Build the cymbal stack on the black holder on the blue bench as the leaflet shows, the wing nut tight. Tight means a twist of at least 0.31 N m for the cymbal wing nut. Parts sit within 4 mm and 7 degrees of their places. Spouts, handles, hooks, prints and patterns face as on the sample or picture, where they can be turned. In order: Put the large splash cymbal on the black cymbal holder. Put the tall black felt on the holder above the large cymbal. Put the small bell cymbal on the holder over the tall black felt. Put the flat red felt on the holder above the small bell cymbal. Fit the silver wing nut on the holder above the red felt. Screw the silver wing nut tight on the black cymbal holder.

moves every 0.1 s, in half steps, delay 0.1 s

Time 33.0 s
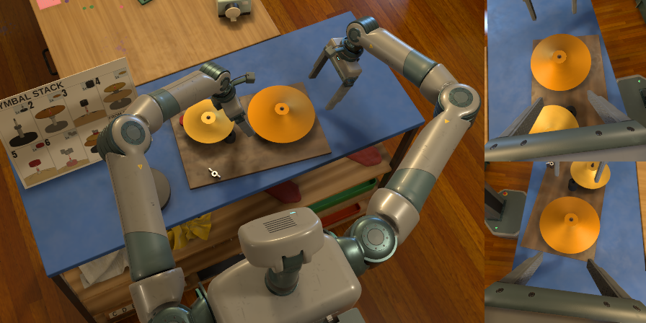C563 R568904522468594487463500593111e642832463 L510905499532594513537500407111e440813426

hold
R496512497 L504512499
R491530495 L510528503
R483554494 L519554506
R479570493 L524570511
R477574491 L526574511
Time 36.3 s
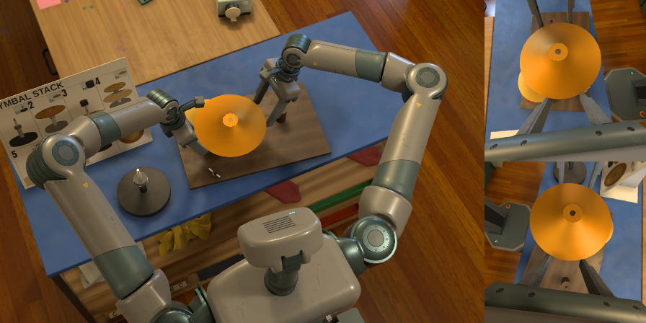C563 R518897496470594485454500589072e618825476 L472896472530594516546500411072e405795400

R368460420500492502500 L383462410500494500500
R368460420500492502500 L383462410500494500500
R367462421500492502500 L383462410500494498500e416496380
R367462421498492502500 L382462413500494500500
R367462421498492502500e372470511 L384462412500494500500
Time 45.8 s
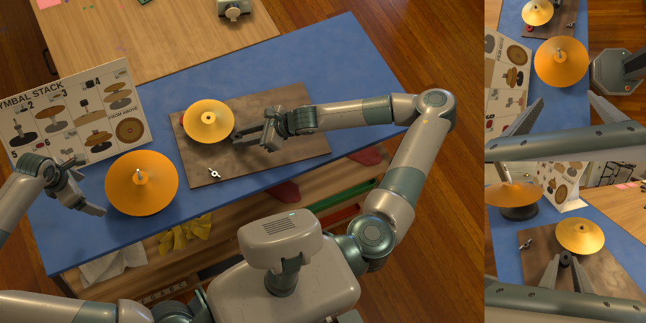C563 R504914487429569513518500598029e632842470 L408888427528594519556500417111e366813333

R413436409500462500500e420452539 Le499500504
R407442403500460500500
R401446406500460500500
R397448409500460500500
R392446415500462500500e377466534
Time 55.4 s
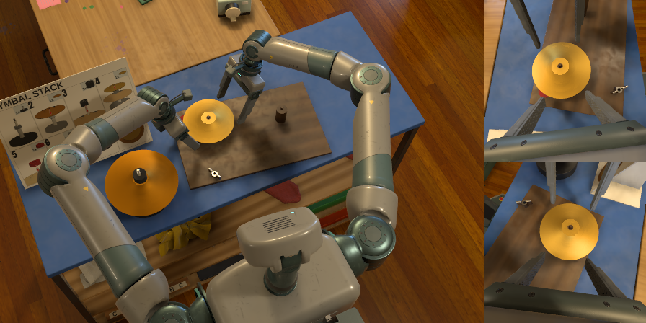C563 R499918513472594481444500583101e590840483 L468918492528594519556500417101e407823412

Le507504505
hold
R500498498500500500471 L500498498500500500471
hold
hold
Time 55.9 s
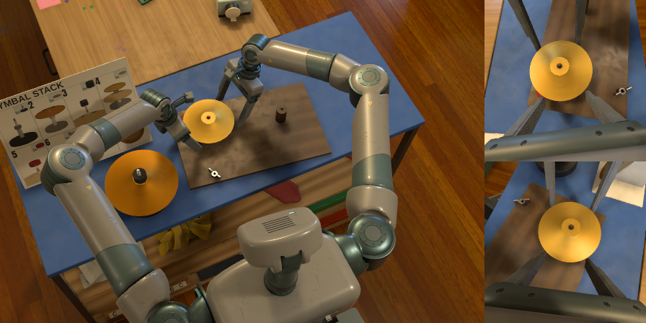C563 R499920513472594481444500583076e590840483 L468920492528594519556500417083e408823412

hold
hold
hold
R495482495 L502480500
R495462493 L502460500
R495430493 L502428500
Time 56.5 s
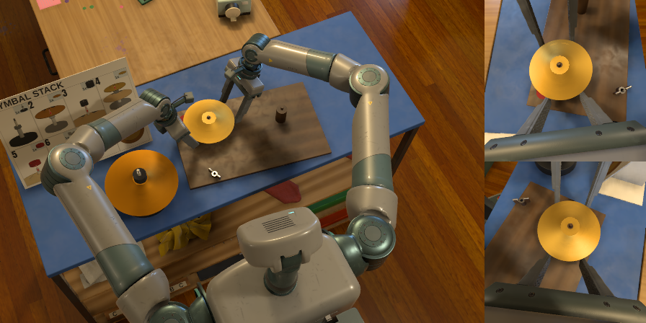C563 R499919514472594481444500583072e590839483 L468919492528594519556500417072e407822412

R494404487e500448498 L499404492
R481392462 L488392469
R467394432 L472396439
R451414402 L458414409e435438422
R440432383 L447432388e425444407
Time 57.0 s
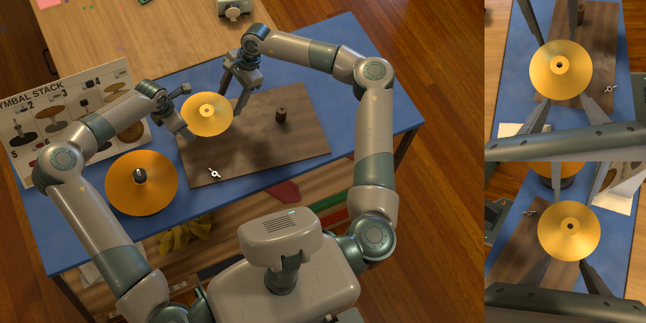C563 R497902509472594481445500583072e591829482 L465902487528594519556500417072e401811404

R433448372 L439450377e422454397
R428458368 L435458373e421466391
R423460371 L429462376e420476383
R417462374 L424462379e424486379
R410460381 L414462386e427494374
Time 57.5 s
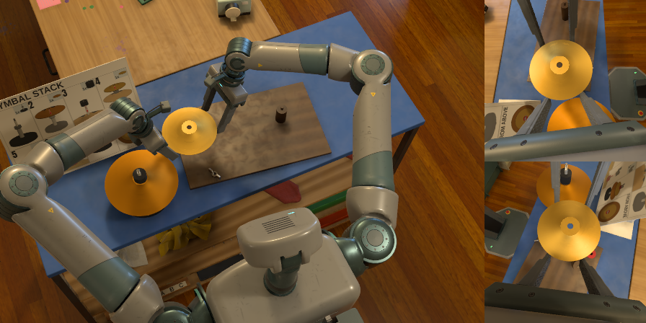C563 R484893486472594482445500583072e585821482 L453893464528594520556501417072e386803382

R400460386 L407462391e430504370
R393458395 L400462400e436508369
R388460404 L395464409e445514372
R394474413 L400478418e452522383
R405494426 L410496431e463528404
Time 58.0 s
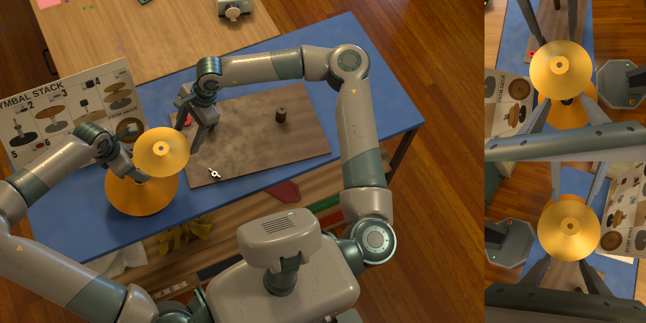C563 R464887466472594482445500583072e566815480 L433886445528594519556500417072e373804357

R428522445 L435524450
R453544462 L457546467
R473554477 L480556483500498500500
R486552488 L493552493
R495536491 L502536498
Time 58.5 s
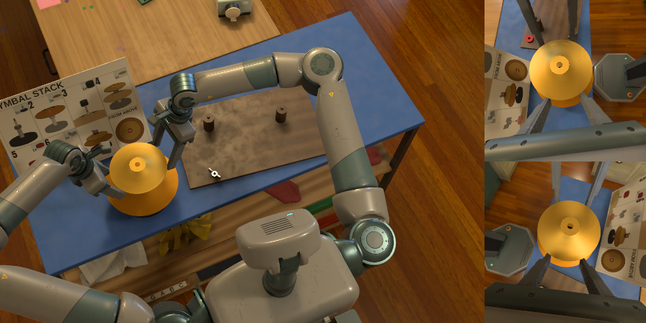C563 R453893458472594481444500583072e555818479 L422893437528594519556500417072e369810348

L504518499
hold
R499500494
hold
hold
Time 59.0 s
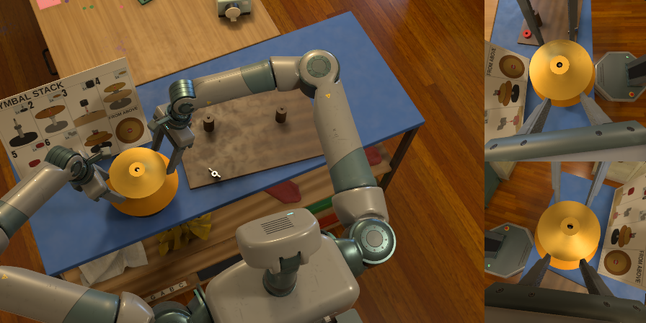C563 R452896458472594481444500583072e555820479 L421897436528594519556500417072e369812348

R501502496 L506504503
R504510497 L508510503
R504520497 L508520503
R501530496 L508528503
R499532496 L506532501
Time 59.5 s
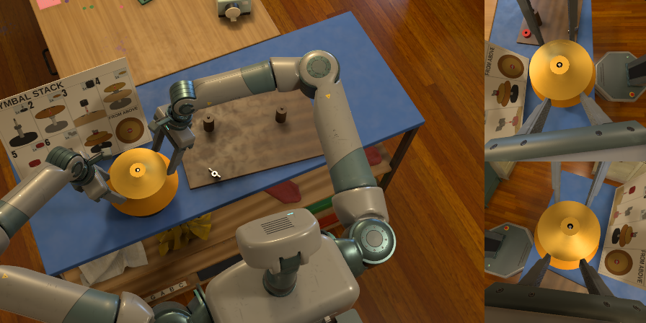C563 R453899458472594481444500583072e555822479 L422899436528594519556500417072e369813349

R499530496 L506530501
R499520494 L506520501
L506510501
hold
hold
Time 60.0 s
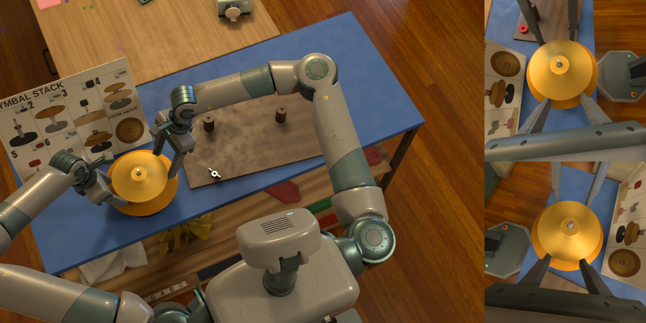C563 R452904458472594481444500583072e555824480 L422904436528594519556500417072e368815350

R502498498500498502529 L500498498502500500528
R504494501 L495498495
R509482505 L493488491
R513462510500500500500 L492472489e500488488
R522440525500502500500 L492446487
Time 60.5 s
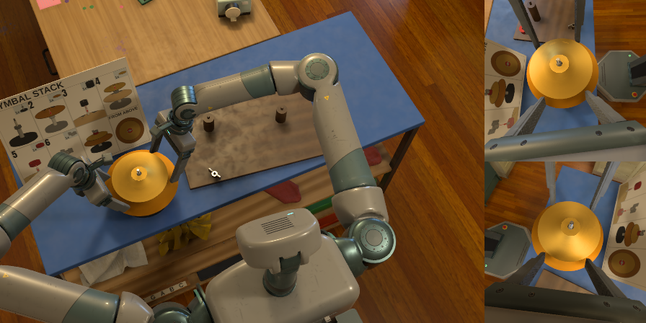C563 R453903458472594481444500583101e556824480 L421903436528594520556500417100e368815348

R528428547 L491424479
R536452578498506502500 L495412460
R540486608498510502460 L498408440
R543520625498512502500e546534512 L504420423
R542538634498514502500e538542511 L507432418
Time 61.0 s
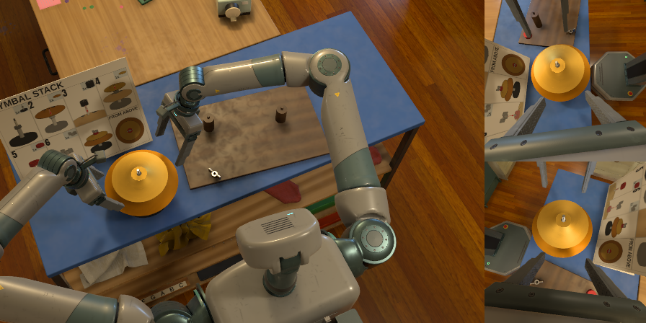C563 R458894471470594481447500585076e564823481 L419889429528594520556501417100e367811336

R542544636498514502500e529540508 L509450428
R542548636500514502500e523546507 L507464445
R542546634500514502500e513548506 L505480465
R541544626500514502500e505548505
R534534604e498536502
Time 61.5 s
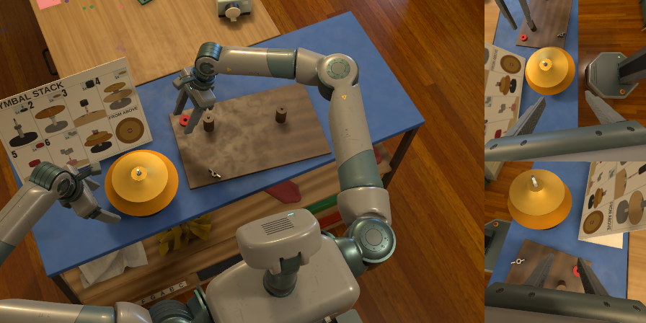C563 R466903497467593483454501589061e569831483 L420881418528594520556501417100e366811326

R526526577500508502500
R516514546
R509506521
hold
hold
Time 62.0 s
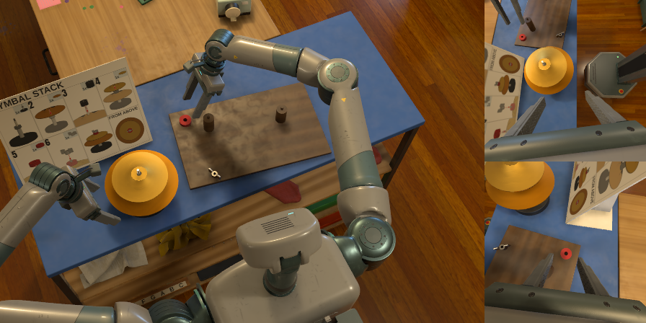C563 R470907510466593484458501591061e569834483 L420881417528594520556501417100e366811326

R502498500
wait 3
R504498499 L504498499
L506498499
hold
R504498499
hold
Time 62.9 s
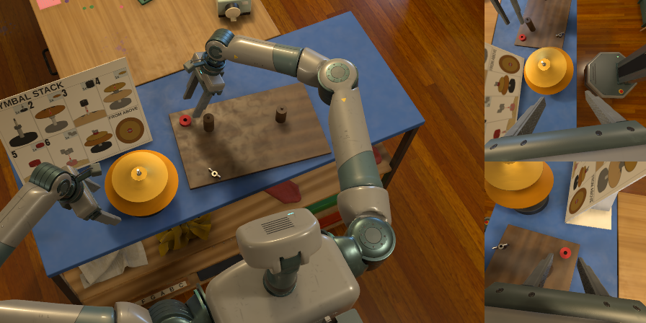C563 R470907510466593484458500591061e569834483 L420881417528594520556501417100e366811326

hold
R497512496
R491528493
R483552490
R476566487
R476570487
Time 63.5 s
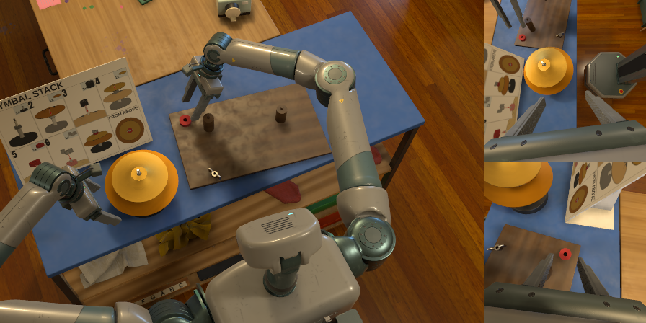C563 R468914509466593484458500591061e567838483 L420881417528594520556501417100e367811326

R480564488
R485548490
R491532493
hold
hold
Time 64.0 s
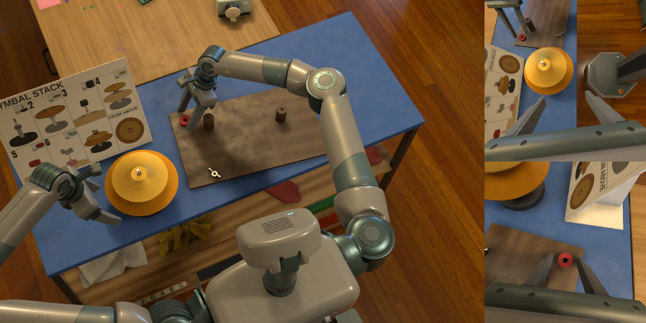C563 R464923507466593484458500591061e563844482 L420881417528594520556501417100e367811326

hold
R502498498502502500467
hold
hold
R504498499500500500500
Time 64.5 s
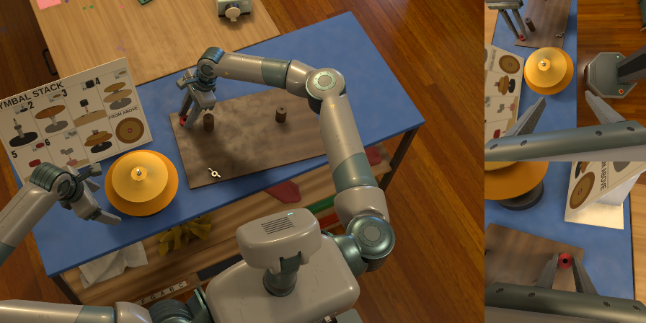C563 R464924507466593485459500591031e563843482 L420881417528594520556501417100e367811326

hold
hold
hold
R502482498
R501464496
R498434488500498502500
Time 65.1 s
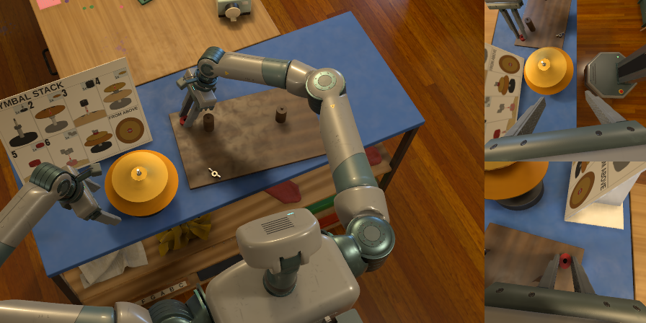C563 R464923507466593485459500591029e563843482 L420881417528594520556500417100e367811326

R493414475500494502500
R479408448500492500500
R467412420500492500500
R456422397500492500500e475442493
R450432383500492500500e469448492 L502498500e503492508
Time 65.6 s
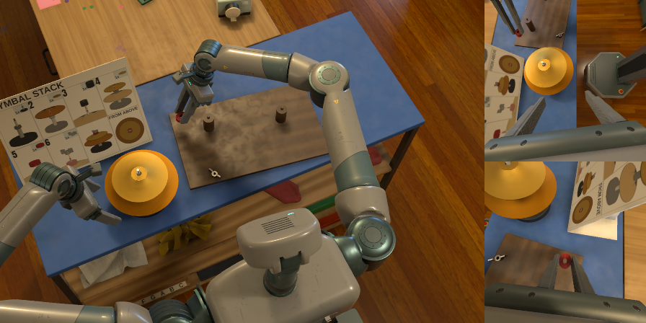C563 R461908499466593484455500590029e563833482 L420881417528594520556500417100e367811326

R448436378500490500500e460452489 Le503490508
R447440376498490500500e458458487
R450440378498490500500
R447440376498490500500
R447440376500490500500
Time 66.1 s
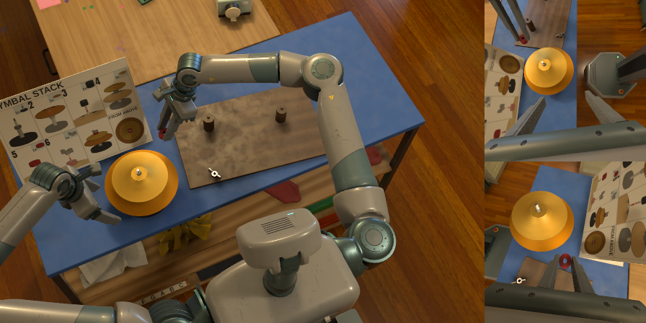C563 R450896476468593482450500587029e555823480 L420881418528594520556501417100e367810327

R447442376500490500500
R450446378500492500500
R453452387498492500500
R464472408
R475492435
